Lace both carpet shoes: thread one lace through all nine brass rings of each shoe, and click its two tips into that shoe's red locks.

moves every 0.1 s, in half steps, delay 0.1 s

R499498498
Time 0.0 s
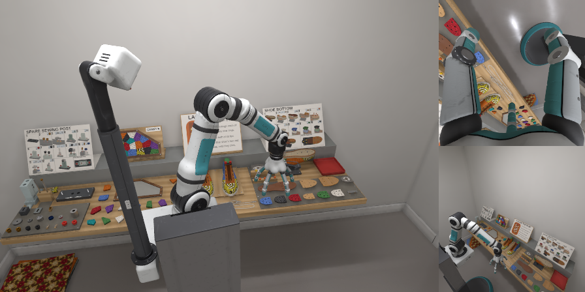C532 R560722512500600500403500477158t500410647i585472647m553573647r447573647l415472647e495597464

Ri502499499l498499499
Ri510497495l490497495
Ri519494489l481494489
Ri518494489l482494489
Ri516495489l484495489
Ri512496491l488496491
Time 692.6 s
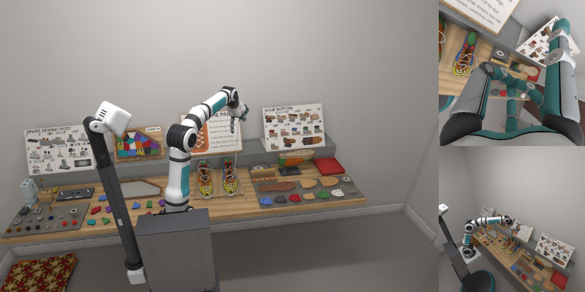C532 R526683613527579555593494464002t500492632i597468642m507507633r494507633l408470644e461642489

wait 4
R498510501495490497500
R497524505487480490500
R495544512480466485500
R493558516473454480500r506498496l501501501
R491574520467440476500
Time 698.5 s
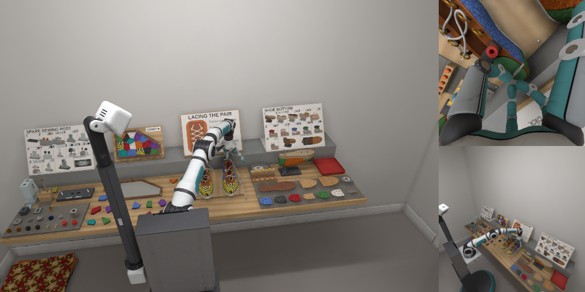C532 R506772643496600502514499599013t500486633i613463629m509512632r491512633l391465632e476693546

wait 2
R493506498500502497500
R489516499499504496500
R490518498
R496516498
hold
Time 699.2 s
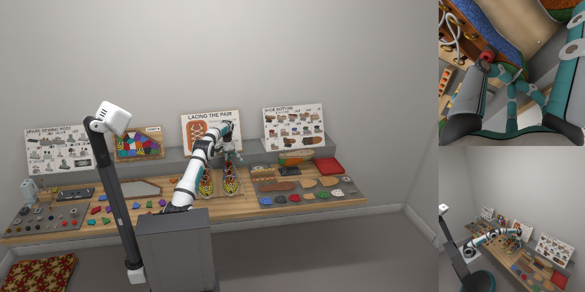C532 R505775643498600501516499599013t500486632i613463629m509512632r491512633l391465632e475694546

hold
Rt500500501m499499500r501498499
Rt500504501m497496500r503496499
Rr503496500
Rt500503501m497496500r503496500
Rt500504501m497496500r503496500
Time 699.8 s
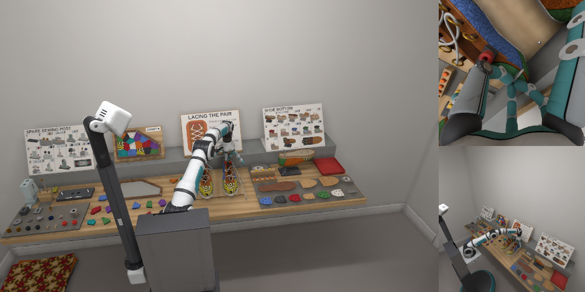C532 R505775643498600501516499599006t500490631i613463629m507509633r493509633l391465632e475694546

Rt500499501m499500500r504495501
Rr505495501
Rr506494499
hold
Rt500501499m497498498r502499498
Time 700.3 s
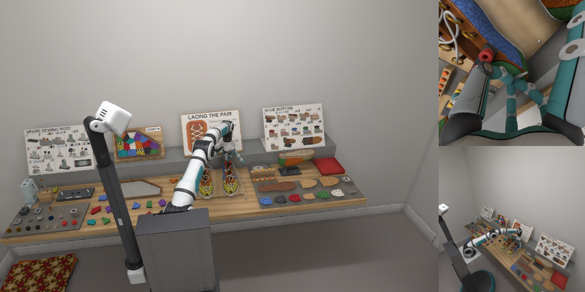C532 R505775643498600501516499599002t500490633i613463629m508509634r496504635l391465632e475694546

Rt500504497i496501503m496496496r503498496l499499499
Rt500505497i494502505r504497496l503501502
Ri494502505l505502504
R497494497i494502505l506502505
R497484497i494502505l504501503
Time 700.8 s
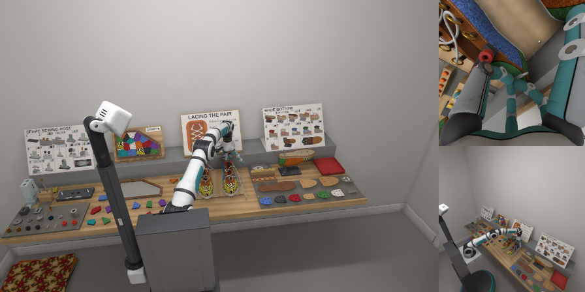C532 R505775643498600501516499599001t500491632i608465633m507508633r496504634l395466636e475694546

R497476497i494502504
R499470496i494502504l501500501
R500472497t500503498i494502504
R500478497t500502499i494502504m497498498r503498498l499500499
R499488498i497501502l497499498
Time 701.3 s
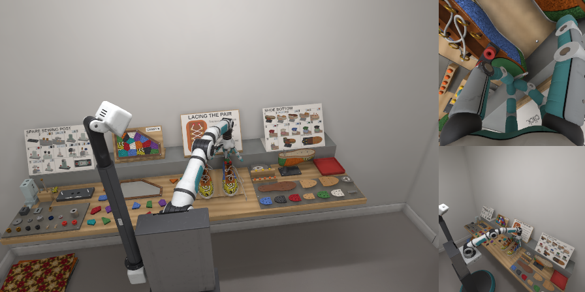C532 R505770643498600501515499599001t500491632i599468639m507508633r496504634l399467640e475692546

Ri501500499l495498496
Ri504499498l494498495
hold
R499496496i503499498
R501488492502502499500l495499496
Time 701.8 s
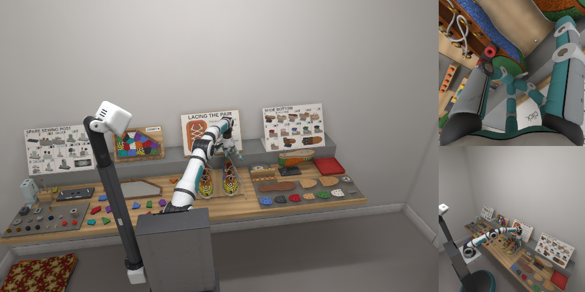C532 R504768643497600501516499599001t500491633i600468639m507508633r496504635l399467639e475692546

R503482485506504498500
R505486472509504495500t500502498
R507494455513506494500m497497498l496498497
R510502443518508493500i499500501
R512504433519506495500t500503498i498501502m496497497r504497497l498499498
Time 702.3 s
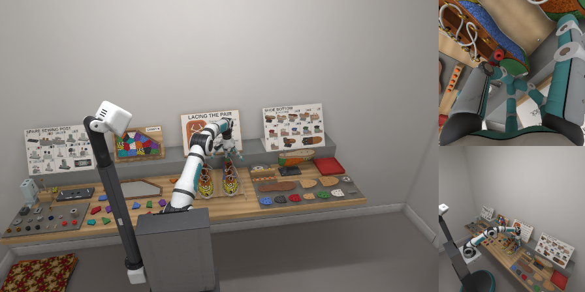C532 R506766636501600509520491598001t500491633i601467638m507508633r496504635l397467638e473674535

R512506433519504497500i496501503m496497497l501500500
R510506440517500502500t500504497i496501503l502501501
R509506451513498503500t500502498i498501501m497498497l504502503
R508504465508496504500i501500499m497498498r503498498l504502503
R506504466507496502500i503499498l503501502
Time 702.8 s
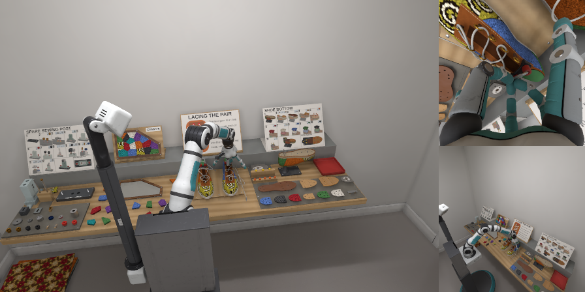C532 R509768622502597524521476595001t500491633i597469642m507508633r496503635l399467638e473661522

R508506457508494501500l501500500
R509508445509494492500i502499498l499499499
R512512436510494481500i501500499
R510514440507496474500
R507512452502498475500
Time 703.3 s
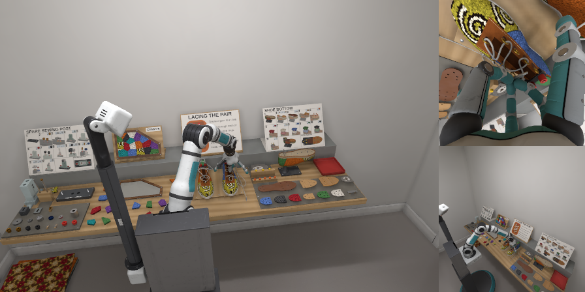C532 R512771609509594532513467593001t500490633i600468639m507508633r496503635l400467639e470653512

R501514473500498482500
R496520493501498489500t500503498i499500501m497497497l501501501
R495522507501500494500i498500501l502501501
R495520512r504498497
R496514508i498501501l502501501
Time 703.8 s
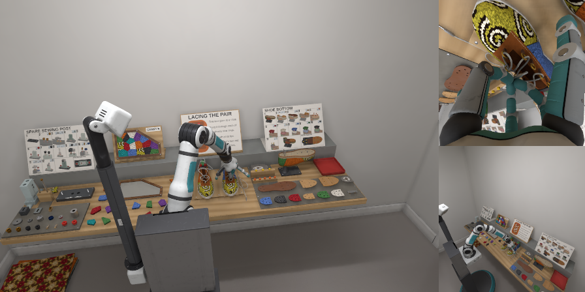C532 R512776605520592533508465593001t500491633i600468639m507508633r496503635l400468639e469653512

Rm497498498r503498498
R499498498t500502498i501500500l499500500
Ri502499499l498499499
Ri502499499
Ri502499499l498499499
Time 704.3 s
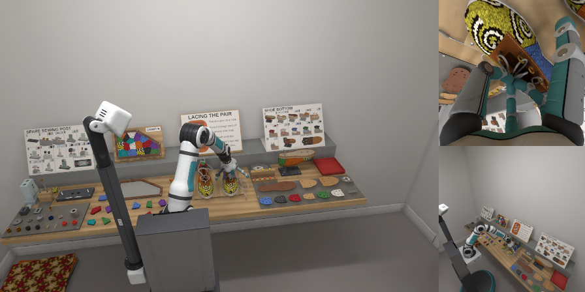C532 R511778606520592533508465593001t500490633i599468640m507508633r496503635l401468640e469654514

hold
hold
R496500498502500499500i502500499l499500499
R490500500503498497500
R488500502504498499500i502499498
R493500501504496502500t500503498i502499498l501500501
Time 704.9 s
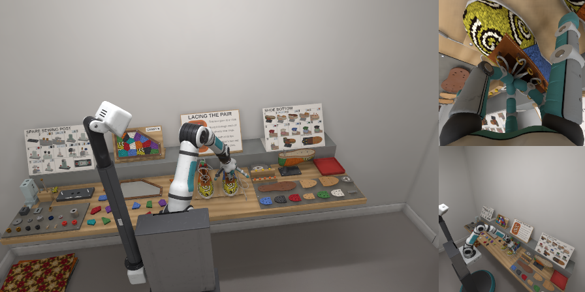C532 R510778607520592534507464593001t500490633i603467638m507508633r496503635l398467638e469654514

R494500499507496505500l502500501
R496500498508494506500
R497500500509494505500
R497502500509494505500l501501501
R496500501509494505500i503499498l501501501
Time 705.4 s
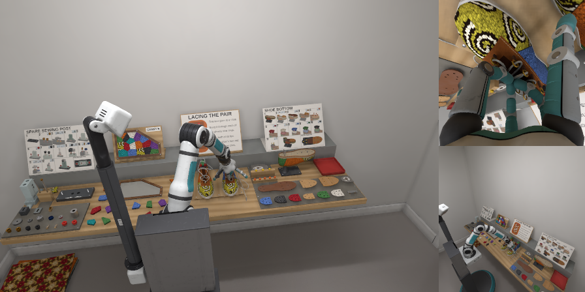C532 R509778608515590541504458590001t500490633i602467639m507508633r496503635l400467639e469653513

R497500500508494506500
R496500498508494506500i504499497
R494502499509494505500
R494502499509494505500l499499499
R494502499508494506500
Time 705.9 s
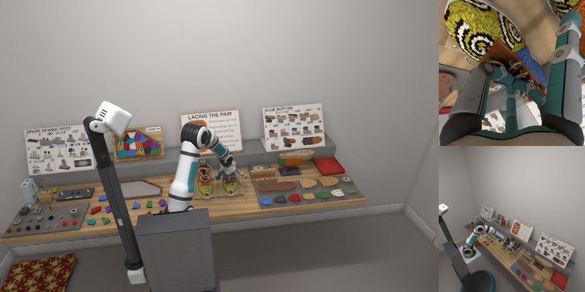C532 R508779608509587548503451587001t500490633i605466636m506508633r496503635l401468640e471653512

R494502499508492506500m497497497r504498497l500500499
R494502499508492506500t500504497i499500501l502501501
R494502499509494505500i498500501r504497497l504502503
R494500499509494505500i497501502m497496496r505497496l504501503
R494500499508494506500t500504497i497501502l506502503
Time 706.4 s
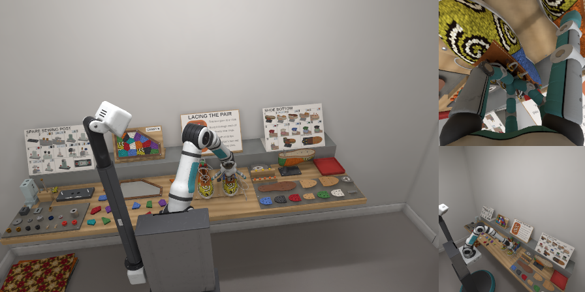C532 R506779608501583556500444583001t500491633i603466637m507508633r496503635l403469641e473653511

R496500501508496506500i495502504m497497497r504497497
Rt500502498i496501503m497498498r503498498l501500500
R497498497503498500500i500500499l496499498
Ri505498496l494498497
Ri507498495l494498497
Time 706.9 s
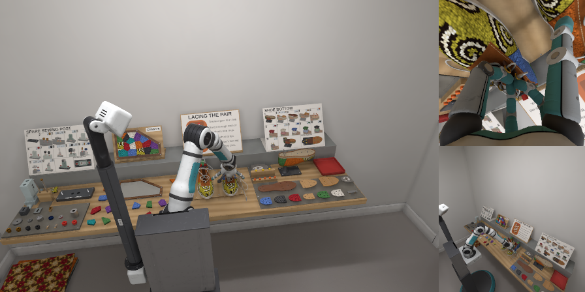C532 R505779609496580560500440580001t500490633i598468641m507508633r496503635l405469642e474654511

Ri504499497l495498497
Rt500501499i504499497m499499498r502501498l494498496
Rt500497500i505498496m500502499r498505498l490497493
Rt500495500i507498494m502503499r496509500l489496491
Ri506498495m502503500r497508499l491497492
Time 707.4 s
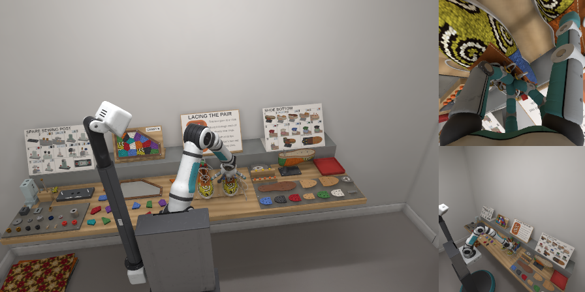C532 R505779609496580560500440580003t500490632i605466637m507509633r495504634l396466637e474654511

hold
R500496497i504499497r499502499
R500484497499500498500i504499496
R499474498496500495500i503499497
R496472495491500492500i504499496
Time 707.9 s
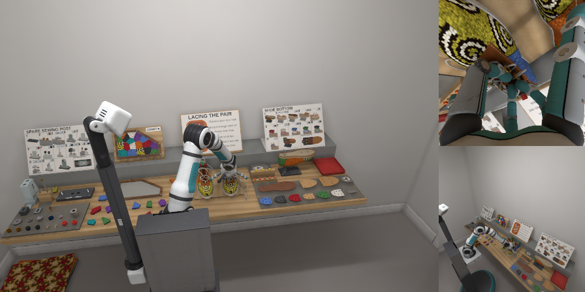C532 R505778609497581559499441581013t500485633i610464632m509512633r492512633l387463629e473653510

R495476494485498489500
R496478495484498484500
R498484494484498484500
R496488495484496484500
R496488495485496482500
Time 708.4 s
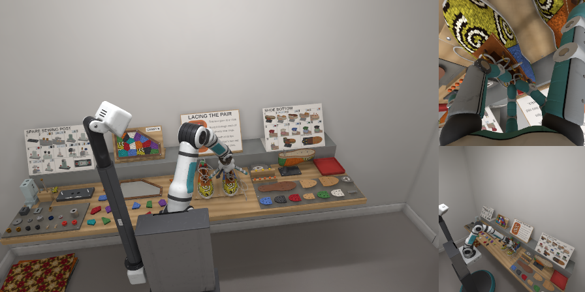C532 R504773608506587548491452587013t500485633i611464631m509512633r492512633l387463629e468650508

R495490497485498482500
R496492498482498481500
R496496498478496477500
R496496498477496472500
R494496499474494469500
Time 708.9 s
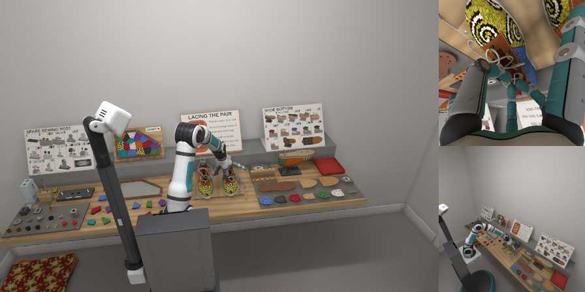C532 R503771607521592533480471594013t500485633i611464631m509512633r492512633l387463629e464651511

R492500499468492464500
R487502503460488458500
R482504507457486455500
R478508508457486455500
R477510506462486461500
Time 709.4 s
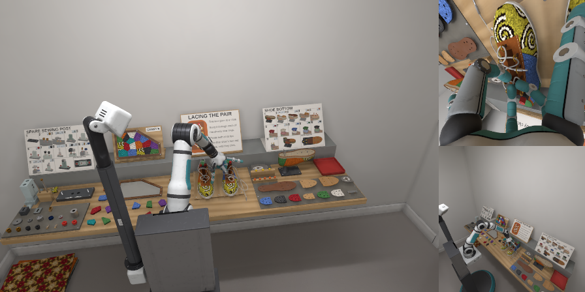C532 R501772608551585507467512594013t500485633i611464631m509512633r492512633l387463629e456659524

R479510507470488470500
R484510503481492480500
R489510499489496486500
R496506498495498494500
R499502498
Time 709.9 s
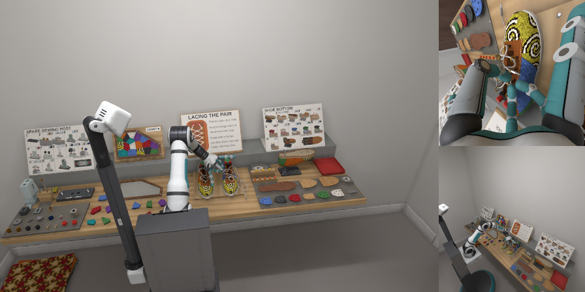C532 R497774609568573495466538586013t500485633i611464631m509512633r492512633l387463629e452665531

hold
hold
hold
R502498499
hold
R504498499
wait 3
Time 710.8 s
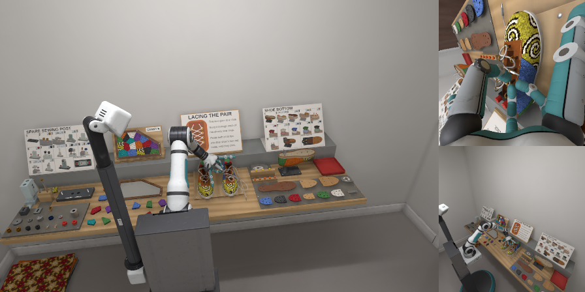C532 R497774609569573495466538586013t500485633i611464631m509512633r492512633l387463629e452666532

R502504496499502508500
R503508495498504517500
R506510495498504523500
R506512495498504525500
R507516496498504520500
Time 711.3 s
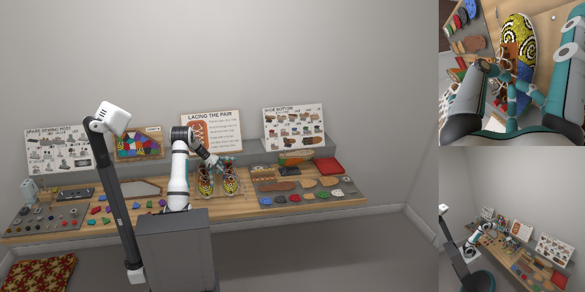C532 R497777608559580492463535586013t500485633i611464631m509512633r492512633l387463629e455665531

R510520497
R510520497500500503500
R507514496
R505506496
hold
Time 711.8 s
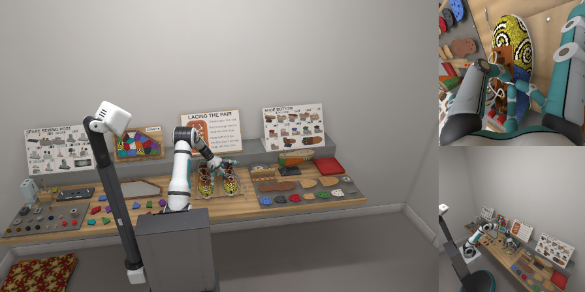C532 R499782608553584491462533586013t500485633i611464631m509512633r492512633l387463629e457667533

R502498499
Rt500502500i502499498m499498500r501499500
Rt500505500m497496500r503496500
Rt500505500m497496500
Rt500505500m497496500r503496500
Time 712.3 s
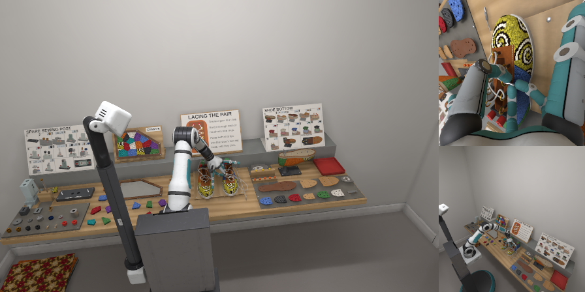C532 R499782608553584491462533586008t500489633i611464631m507510633r493510633l387463629e457667533

Rt500505500m496495500r503496500
Rt500501500m495495501r504495501
Rt500501498m498499497r502498497l501500501
Rt500503496i499500501m497498495r503497495l503501503
Rt500506494i496501504m496497493r504496493l506502505
